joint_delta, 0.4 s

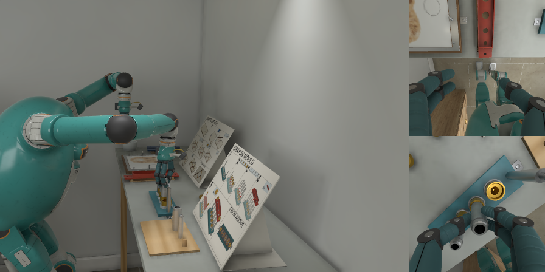R joints 106 69 -76 105 -82 88 5, 489 -206 910, -4 -2 -100, -59 -81 4, 13, tips 0 -15 144, 12 14 145, -12 16 146. L joints 124 77 -69 130 -61 93 -7, 343 159 1038, 0 -1 -100, 0 -100 1, 70, tips 0 44 146, 12 -43 147, -12 -43 147. Torso joints 415. Camera 304 -1698 1392, 21 96 -19, 98 -21 4

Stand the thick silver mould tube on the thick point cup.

R496499499501496497501487t500502499i500498499m500497499 Lt500500500i500500500m500500500
